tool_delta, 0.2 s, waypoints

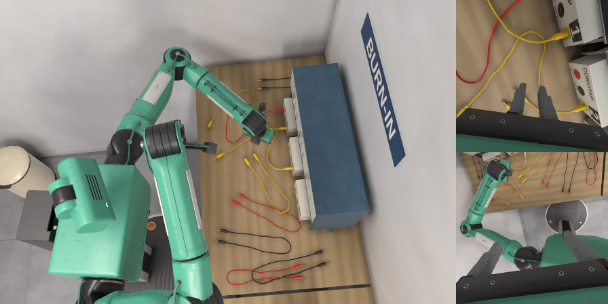R -194 961 404, -2 97 26, 6 26 -96, 110. L 27 1518 685, 15 98 12, 89 -8 -44, 22. Base. Camera 1611, -7 92 39, 100 8 0

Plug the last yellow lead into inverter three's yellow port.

R500500500 L473496497513501460500
